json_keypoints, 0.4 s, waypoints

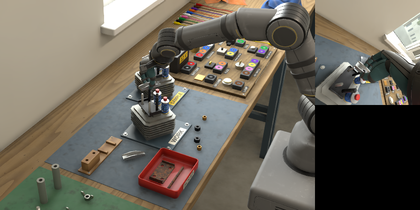R 562 -2 156, -1 -5 -100, 81 -58 2, 15, tips 13 25 104, 18 52 105, 3 53 105. Base. Camera 9 1082 887, 36 -75 -55, -90 -44 2
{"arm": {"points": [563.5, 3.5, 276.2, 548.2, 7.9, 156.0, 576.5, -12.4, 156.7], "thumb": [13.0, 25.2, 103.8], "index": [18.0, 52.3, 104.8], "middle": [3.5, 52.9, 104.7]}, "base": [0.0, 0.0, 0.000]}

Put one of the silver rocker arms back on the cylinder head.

{"arm": {"points": [563.4, 3.9, 266.4, 554.1, 4.1, 146.3, 570.4, -7.6, 146.7], "thumb": [14.0, 39.0, 99.3], "index": [17.3, 44.4, 102.1], "middle": [3.4, 48.3, 102.9]}, "base": [0.0, -0.1, 0.000]}
